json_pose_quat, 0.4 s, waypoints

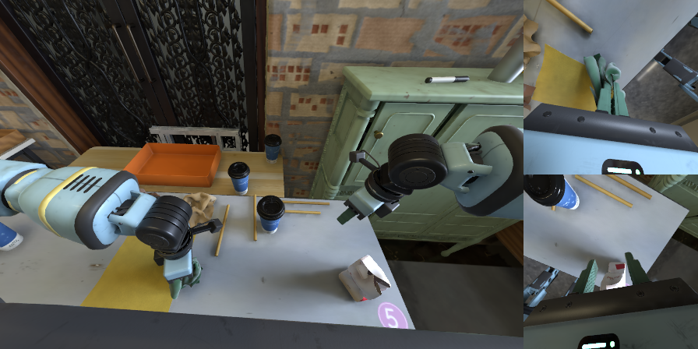R 422 -212 235, 14 11 -98, 61 -79 0, 51. L 299 203 146, -5 11 -99, -93 -36 1, 3. Base. Head 3 45. Camera 161 4 629, 71 4 -71, 5 -100 0
{"right": {"position": [0.422, -0.212, 0.235], "rotation": [0.030, -0.943, -0.320, -0.084], "gripper": 0.051}, "left": {"position": [0.299, 0.203, 0.146], "rotation": [0.030, -0.824, 0.563, 0.053], "gripper": 0.003}, "base": [0.000, 0.000, 0.000], "head": [0.054, 0.786]}

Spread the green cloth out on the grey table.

{"right": {"position": [0.423, -0.212, 0.235]}, "left": {"position": [0.292, 0.247, 0.095], "rotation": [0.051, -0.835, 0.541, 0.086], "gripper": 0.000}}
